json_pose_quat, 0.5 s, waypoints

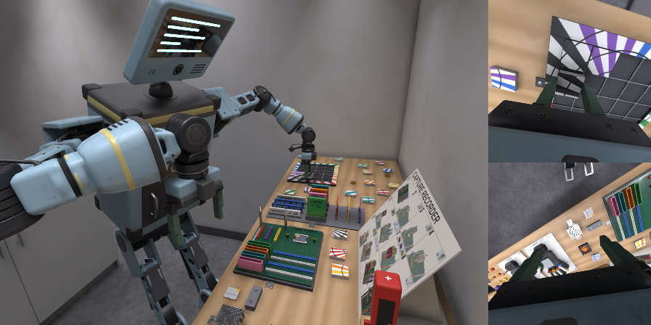R 396 -182 278, -1 0 -100, 0 100 0, 110. L 211 730 42, 0 0 -100, -30 96 0, 46. Base. Camera 809 -515 602, -60 73 -34, 78 62 -6
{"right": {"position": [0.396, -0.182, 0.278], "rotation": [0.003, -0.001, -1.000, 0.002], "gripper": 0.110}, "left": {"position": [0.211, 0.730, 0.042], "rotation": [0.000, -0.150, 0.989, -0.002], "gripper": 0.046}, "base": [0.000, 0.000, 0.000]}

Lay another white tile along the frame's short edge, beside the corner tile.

{"left": {"position": [0.210, 0.728, 0.029], "rotation": [0.000, -0.149, 0.989, -0.002], "gripper": 0.037}}
